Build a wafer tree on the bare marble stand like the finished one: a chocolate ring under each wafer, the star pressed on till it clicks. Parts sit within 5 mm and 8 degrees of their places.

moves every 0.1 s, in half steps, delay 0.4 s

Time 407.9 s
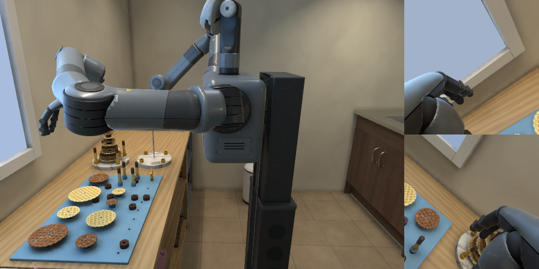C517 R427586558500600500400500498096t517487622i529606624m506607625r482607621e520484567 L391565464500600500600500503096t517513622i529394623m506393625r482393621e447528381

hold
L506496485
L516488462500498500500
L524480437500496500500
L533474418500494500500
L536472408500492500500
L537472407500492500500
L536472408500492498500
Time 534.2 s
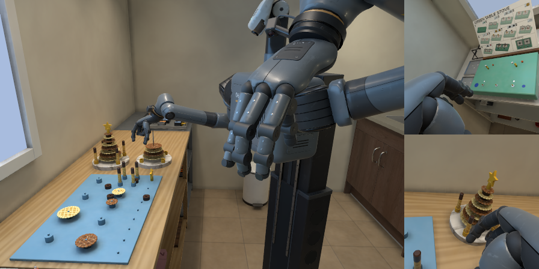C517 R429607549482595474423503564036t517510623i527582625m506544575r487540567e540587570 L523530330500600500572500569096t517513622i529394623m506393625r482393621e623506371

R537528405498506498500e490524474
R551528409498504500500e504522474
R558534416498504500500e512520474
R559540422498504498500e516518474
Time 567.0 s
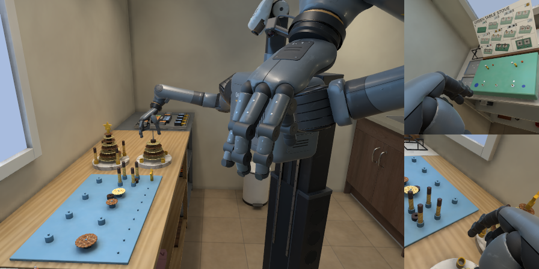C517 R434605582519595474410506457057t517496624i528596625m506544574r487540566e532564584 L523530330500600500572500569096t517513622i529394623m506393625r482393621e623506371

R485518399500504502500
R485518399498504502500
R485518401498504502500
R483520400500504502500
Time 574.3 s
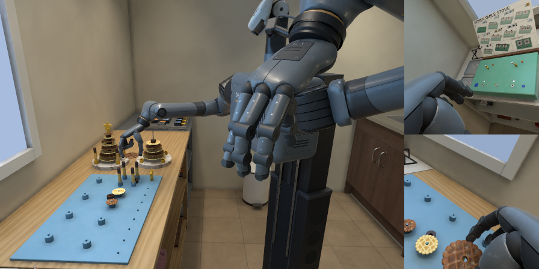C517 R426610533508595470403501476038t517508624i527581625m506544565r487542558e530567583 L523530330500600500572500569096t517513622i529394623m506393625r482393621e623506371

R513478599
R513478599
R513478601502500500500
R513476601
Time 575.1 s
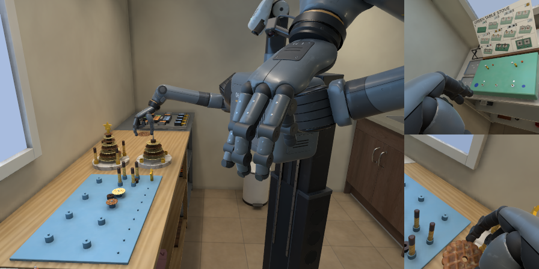C517 R431600578508595470403501476038t517508624i527581625m506544565r487542558e537564584 L523530330500600500572500569096t517513622i529394623m506393625r482393621e623506371

R509506570
R505518543
R503514521
hold
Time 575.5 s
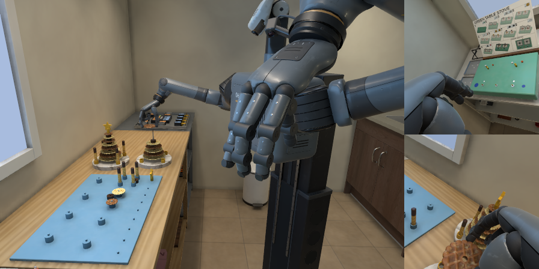C517 R433597600508595470403501476038t517508624i527581625m506544565r487542558e532560586 L523530330500600500572500569096t517513622i529394623m506393625r482393621e623507371

hold
R500500498
hold
R502502488
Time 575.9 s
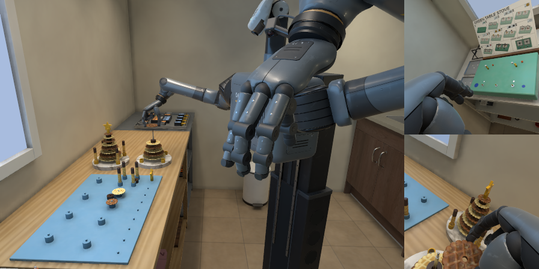C517 R434599606508595470403501476038t517508624i527581625m506544565r487542558e530560585 L523530331500600500572500569096t517513622i529394623m506393625r482393621e623507371

R507502469
R513504457
R513506457
R509508469
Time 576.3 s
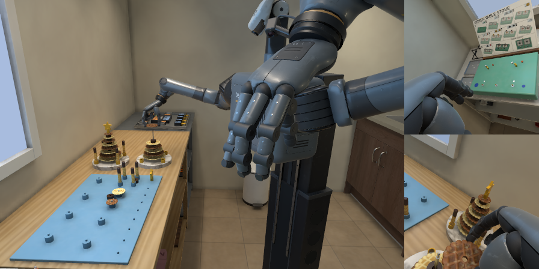C517 R434599605508595470403501476038t517508624i527581625m506544565r487542558e530560585 L523530330500600500572500569096t517513622i529394623m506393625r482393621e623507371

R504512486
R498516498
R498518502
R500518502
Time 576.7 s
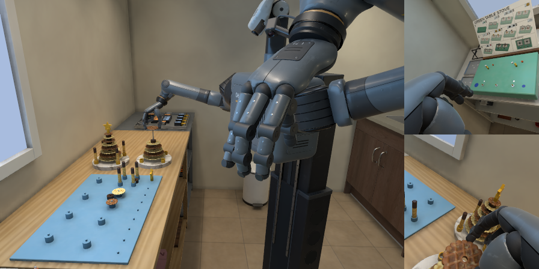C517 R437600597508595471403501476038t517508624i527581625m506544565r487542558e536563585 L523530330500600500572500569096t517513622i529394623m506393625r482393621e623507371

R500518500
R500522500
R500528500e500502498
R500532500
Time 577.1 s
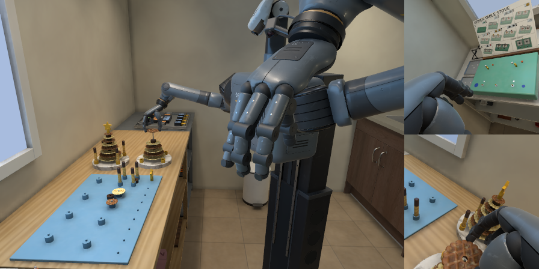C517 R437604596508595470403501476038t517508624i527581625m506544565r487542558e537564584 L523530331500600500572500569096t517513622i529394623m506393625r482393621e623507371

R500538500
R500534500
R500522500
R500512500
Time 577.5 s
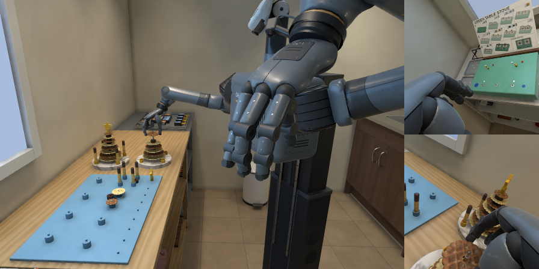C517 R437610596508595470403501476038t517508624i527581625m506544565r487542558e537566583 L523530330500600500572500569096t517513622i529394623m506393625r482393621e623506371

hold
hold
R500500500500502500500t501504500i500495499
R500502500500504500500t500501500i500498500
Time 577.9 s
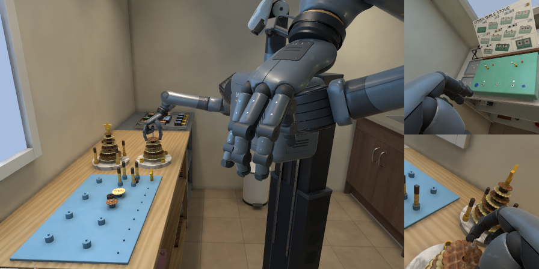C517 R437616596508595470403501476038t517508624i527581625m506544565r487542558e537568583 L523530330500600500572500569096t517513622i529394623m506393625r482393621e623506371

Rt500499500i500501500
Rt500499500i500502500
Rt500498500i500502500
R500500500t500498500i500502500
Rt500494500i501507500m500500502r500500501
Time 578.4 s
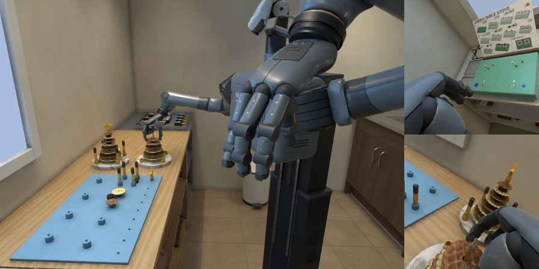C517 R437616596508595470403501477039t517508624i527581625m506544565r487542558e537568582 L523530330500600500572500569096t517513622i529394623m506393625r482393621e623506371

R499490496t500493500i501509500m500499505r500499504
R496470487500498500500t500495500m500500506r500499505
R486456472504496501500m500500506r500499505
R474454445510494504500m500500505r500499504
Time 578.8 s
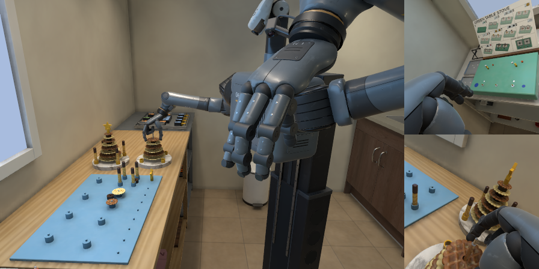C517 R437616596508595470403501478042t517506624i527584625m506544565r487542558e537568582 L523530330500600500572500569096t517513622i529394623m506393625r482393621e623506371

R470464433511494506500r500499503
R474480443509496505500m500500502
R483490465506498503500r500500501
R492496485r500500501
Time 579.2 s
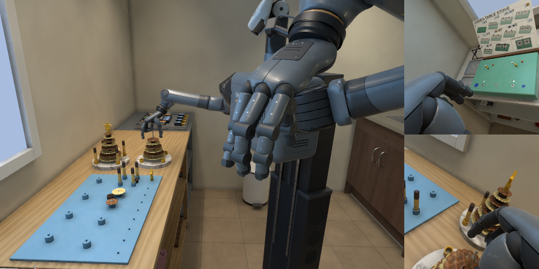C517 R435609592508596473403501476052t516500624i528593625m506544572r487541564e537566583 L523530331500600500572500569096t517513622i529394623m506393625r482393621e623506371

hold
hold
hold
Ri500501500m500500501
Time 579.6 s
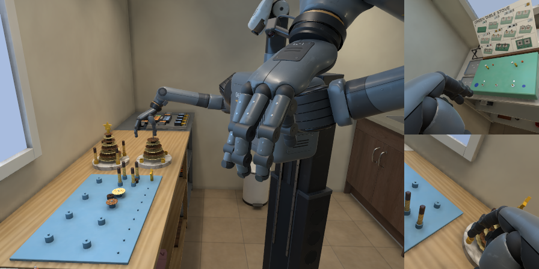C517 R430605581505598479404500473052t516500624i528593625m506544574r487540566e537565584 L523530330500600500572500569096t517513622i529394623m506393625r482393621e623506371

Rt500497500i500504500m500501510
Rt500493500i501508500m500512532
Rt501490499i501510499m500541546
Rt501491498i501509498m500553539
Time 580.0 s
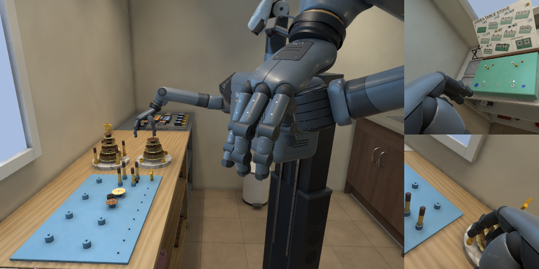C517 R430605581505598479404499473052t516500624i528593625m506544575r487540567e537565584 L523530330500600500572500569096t517513622i529394623m506393625r482393621e623506371

Rm500550518
Rt500497499m500530503
Rm500514499
hold
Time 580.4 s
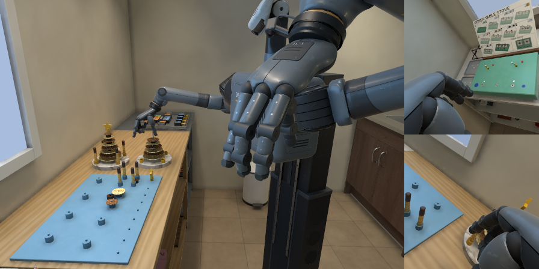C517 R430605581505598479404499473076t517491623i529603625m506565616r487540567e537565584 L523530330500600500572500569096t517513622i529394623m506393625r482393621e623506371

hold
R491510478502498500500t500508502i500498501m500498500e498498502
R479518454504498501500t500514502i499493501m500492500e491498503
R468524432508496503500t500517501i499489501m500488500e484500502
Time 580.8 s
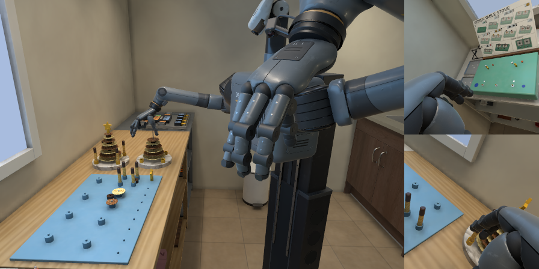C517 R430605581505598479404499473096t517487622i529606623m506607625r487540567e537565584 L523530330500600500572500569096t517513622i529394623m506393625r482393621e623506371

R461528415513494506500t500512500i499488500m500488500
R457530408517492509500t500510500i499489500m500488500
R459532409517492509500t500512500i499488500m500488500
R461534413515494508500t500509500i499488500m500488500
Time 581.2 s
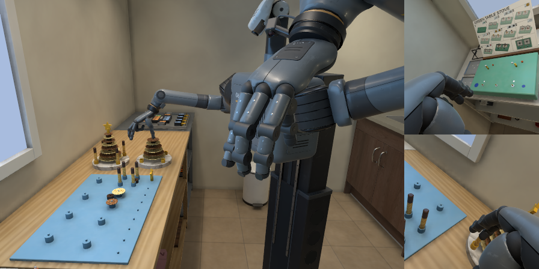C517 R426609572505598482404499471083t517500624i528599625m506600625r487540567e535565584 L523530331500600500572500569096t517513622i529394623m506393625r482393621e623507371

R464536420513494508500t500507500i499489500m500489500
R473534441509496505500i500495500m500495500
R483530465504498503500t500498500i500499500m500499500
R492518485t500509499i500495500m500496499r500500499
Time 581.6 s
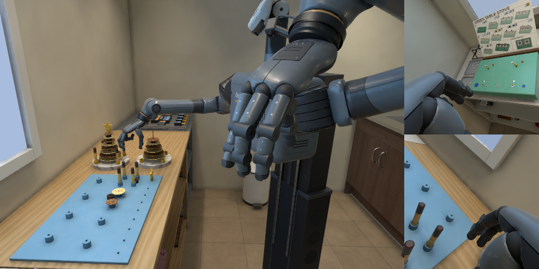C517 R418615555500600493406498466058t517512624i527586625m506587625r487540567e529566583 L523530330500600500572500569096t517513622i529394623m506393625r482393621e623507371

R499506496t500501500i500498500m500498500r500501500
Rt500508499i500495499m500495499r500500499
Rt500497500i500501500m500500501r500500501
R500500498t500501500i500497500m500498500
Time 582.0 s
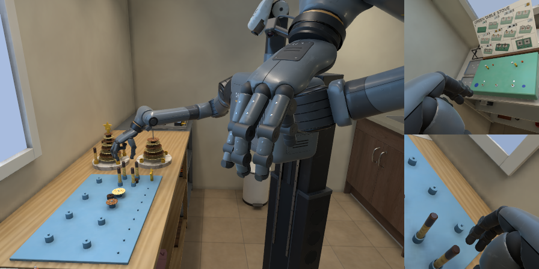C517 R413623543498600499407497463047t517516624i526578625m506579625r487540567e521570581 L523530330500600500572500569096t517513622i529394623m506393625r482393621e623507371

R500506488t500503500i500496500m500496500
R500514476t500504500m500495500
R500518476t500504500i500495500m500495500
R499516482t500503500i500496500m500495500
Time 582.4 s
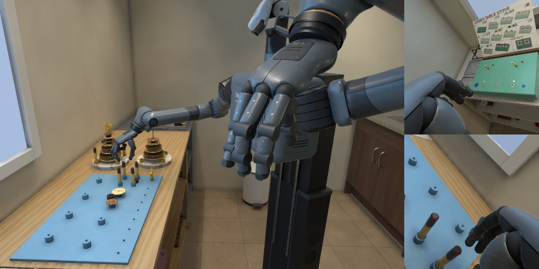C517 R413623543497600499407497464040t517519623i526575625m506576625r487540567e521570581 L523530330500600500572500569096t517513622i529394623m506393625r482393621e623507371

R500514490t500503500i500496500m500495500
R500510498t500503500i500496500m500495500
R500506500t500503500i500496500m500495500
Rt500504500i500496500m500495500
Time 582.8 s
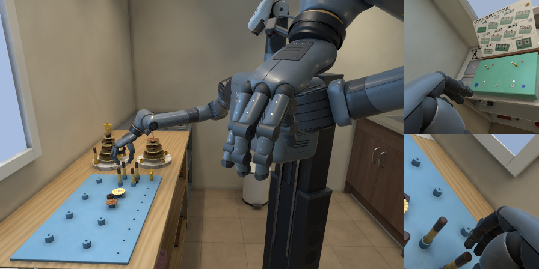C517 R413626538497600499407497464030t517524623i526569624m506570625r487540567e520573579 L523530330500600500572500569096t517513622i529394623m506393625r482393621e623507371

Ri500496500m500495500
Rt500504500i500496500m500495500
Rt500504500i500496500m500495500
Rt500504500i500496500m500495500
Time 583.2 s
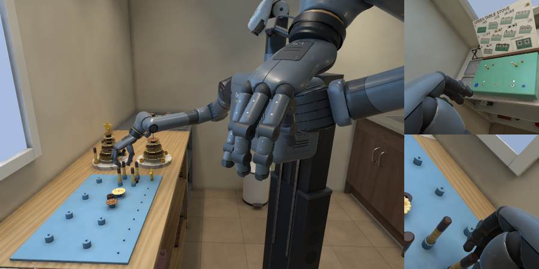C517 R413628538497600499407497464021t517527623i525564624m506564625r487540567e520573579 L523530330500600500572500569096t517513622i529394623m506393625r482393621e623507371

Rt499504500i500496500m500495500
Rt499504500i500496500m500495500
Rt500499500i500495500m500497500
Rt501503499i500499500m500499499r500500499
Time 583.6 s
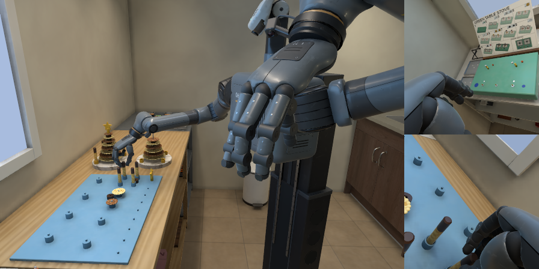C517 R413628538497600499407497464012t517531623i525560624m506559625r487540567e520573579 L523530330500600500572500569096t517513622i529394623m506393625r482393621e623507371

Rt501506498i500499499m500498498r500500497
Ri500500499
Rt500506499i500498499r500500497
Rr500500497
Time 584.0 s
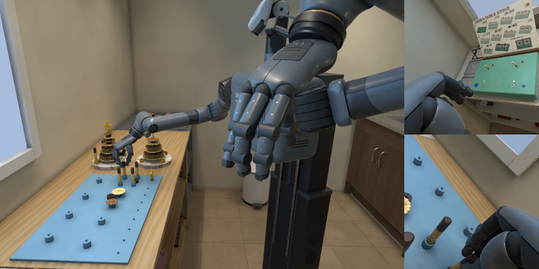C517 R413627538497600499407497464008t517531624i524556625m506555625r487540567e520573579 L523530330500600500572500569096t517513622i529394623m506393625r482393621e623507371

R500498500t500504499i500497499
R500490500r500501498
R500482500
R500474500
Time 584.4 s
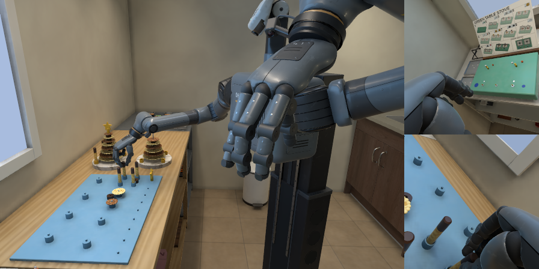C517 R413628538497600499407497464006t517534623i524558625m506555624r487540563e520573579 L523530330500600500572500569096t517513622i529394623m506393625r482393621e623507371

R501468504
R508468528500504500500
R516472555500508500500
R521478576500514500500t500504499r500500499
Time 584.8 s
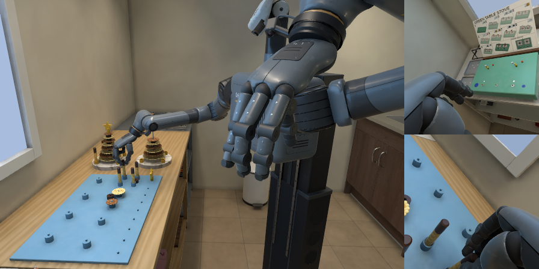C517 R413624538497600499407497464006t517534623i524557624m506555624r487541561e520572579 L523530330500600500572500569096t517513622i529394623m506393625r482393621e623507371

R523484589500520500500m500498500
R524490593500522500500
R524492593500522500500t501505499i500497499
R522492590502522500500m500497499
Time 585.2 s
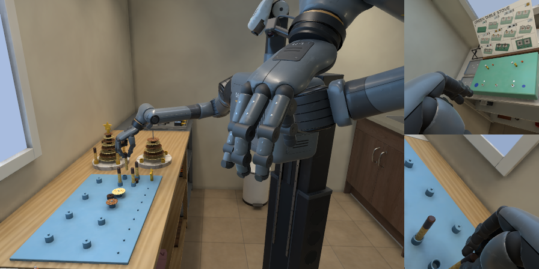C517 R415618549497600499405497470006t517534623i524557624m506555624r487541561e526569582 L523530330500600500572500569096t517513622i529394623m506393625r482393621e623507371

R521496586502518500500
R518498568500512500500r500500499
R513502547
R507502523
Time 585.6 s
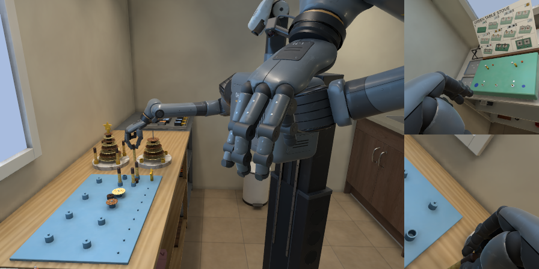C517 R420616570496600499401496486005t517534623i524557624m506554625r487541560e535568583 L523530330500600500572500569096t517513622i529394623m506393625r482393621e623507371

hold
hold
hold
hold
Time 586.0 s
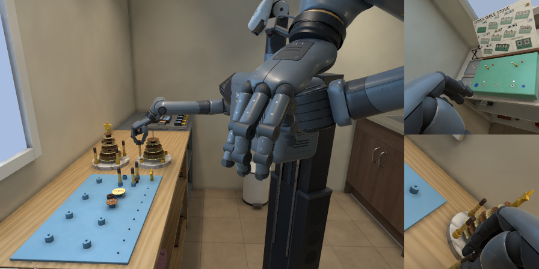C517 R423616581496600499400496491005t517534623i524557624m506554625r487541560e538567583 L523530331500600500572500569096t517513622i529394623m506393625r482393621e623507371

hold
R504508499504500501500
R508516499
R506518499
R502516500
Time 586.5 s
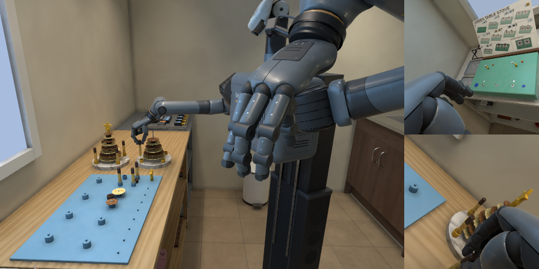C517 R423616580496600500400496491005t517534623i524557624m506554625r487541559e538567583 L523530330500600500572500569096t517513622i529394623m506393625r482393621e623507371

R502516500
R500516500
R500516500
R500516500
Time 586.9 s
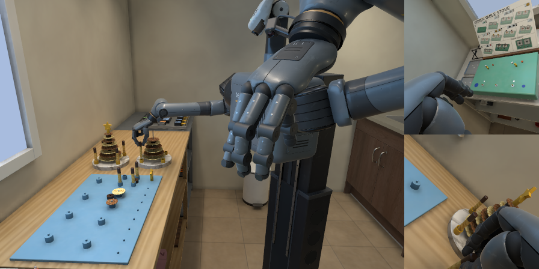C517 R424619580496600501400496491005t517534623i524557624m506554625r487541559e539568582 L523530330500600500572500569096t517513622i529394623m506393625r482393621e623507371

R500514500
R500510500
R500506500
hold
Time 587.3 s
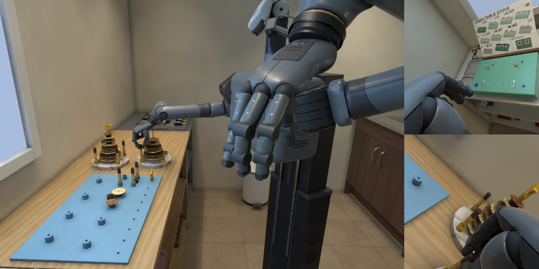C517 R424622580496600501400496491005t517534623i524557624m506554625r487541559e539569582 L523530330500600500572500569096t517513622i529394623m506393625r482393621e623507371

hold
hold
R500500500502502500500t500502500i500498500m500499500
R500500500502504500500t500501500i500499500m500499500
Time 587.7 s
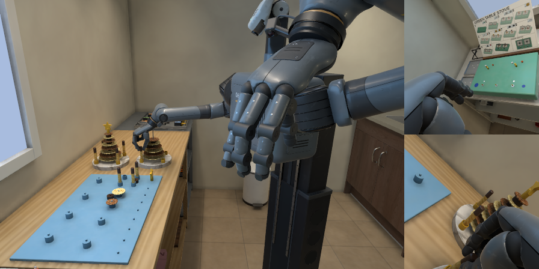C517 R424624580496600501400496491005t517534623i524557624m506554625r487541559e539570581 L523530330500600500572500569096t517513622i529394623m506393625r482393621e623507371

Rt500499500i500501500m500501500
Rt500498500i500502500m500502500
Rt500498500i500503500m500503500
Rt500497500i500503500m500503500
Rt500492500i501508500m500512500r500499503
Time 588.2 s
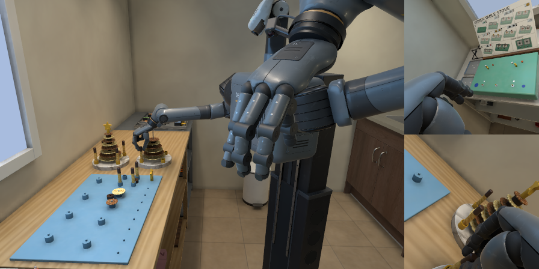C517 R424624580496600502400496493006t517534624i524557625m506554625r487541559e539570581 L523530330500600500572500569096t517513622i529394623m506393625r482393621e623507371

R499494492498500500500t500487500i501513500m500517500r500499505
R496480473498498500500t500486500i501515500m500518500r500499505
R490474450498496500500t500491500r500500504
R481478424e482504499
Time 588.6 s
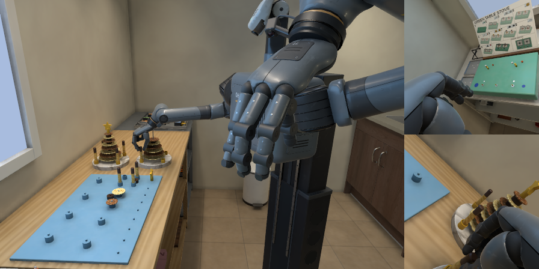C517 R424624580496600502400496493012t517531624i525561625m506557625r487541560e539571581 L523530330500600500572500569096t517513622i529394623m506393625r482393621e623507371

R478486406498500500500r500500502e474512496
R477492399
R477496399
R477498401498498500500
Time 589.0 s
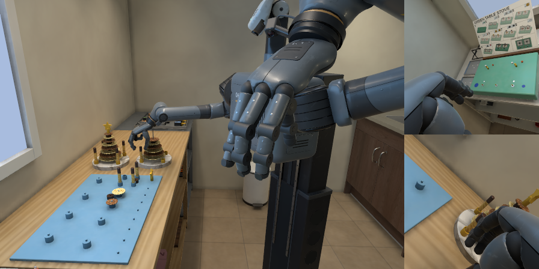C517 R423621575496600501400496492042t517517624i526575625m506576625r487540565e538571581 L523530331500600500572500569096t517513622i529394623m506393625r482393621e623507371

R479502402
R480506404498500500500
R482510418
R487516441
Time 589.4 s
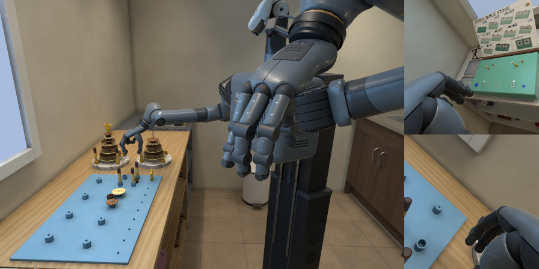C517 R418619553496600500400496492044t517516624i526577625m506577625r487540567e531574579 L523530330500600500572500569096t517513622i529394623m506393625r482393621e623507371

R493516465
R498508486
hold
hold
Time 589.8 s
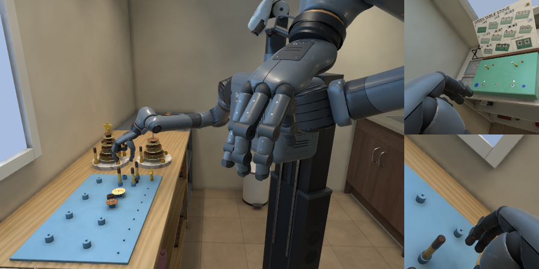C517 R414621531496600500400496492045t517516624i526577625m506577625r487540567e520581573 L523530330500600500572500569096t517513622i529394623m506393625r482393621e623507371

hold
R494508485t500506500i500495500m500494500
R490516472500498498500
R490518472t500506500i500495500m500494500
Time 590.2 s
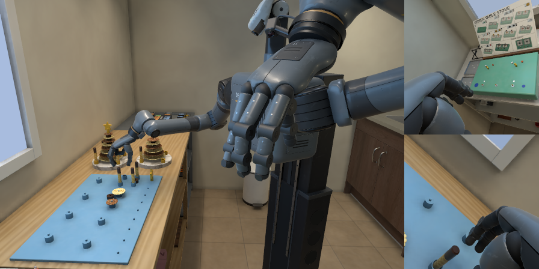C517 R414622528496600499400496492045t517516624i526577625m506577625r487540567e519582573 L523530330500600500572500569096t517513622i529394623m506393625r482393621e623507371

R493520481t500505500i500495500m500494500
R498516490t500505500i500495500m500494500
R501510496t500505500i500495500m500494500
Rt500505500i500495500m500494500
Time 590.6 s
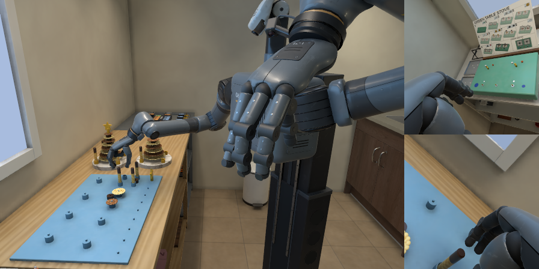C517 R412625524497600500400497491035t517521624i526573625m506572625r487540567e516584570 L523530330500600500572500569096t517513622i529394623m506393625r482393621e623507371

Rt500505500i500495500m500494500
Rt500505500i500495500m500494500
Rt500506500i500495500m500494500
Rt500506500i500495500m500494500
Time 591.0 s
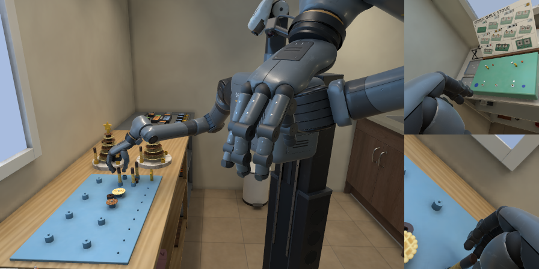C517 R412628522497600500400497491025t517526624i525568625m506566625r487540567e516585569 L523530330500600500572500569096t517513622i529394623m506393625r482393621e623507371

R500500502t500506500i499495500m500494500
Ri499494500m500494500
Rt500504498i500498499m500498498
Rt501507497i500498498m500498497r500500497
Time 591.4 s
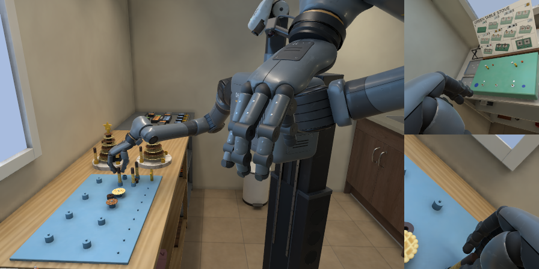C517 R412628522497600500400497491011t517532624i525561625m506558625r487540567e516585569 L523530330500600500572500569096t517513622i529394623m506393625r482393621e623507371

Rm500499498
Ri500498499m500498499r500500497
Rt500505499r500500497
hold
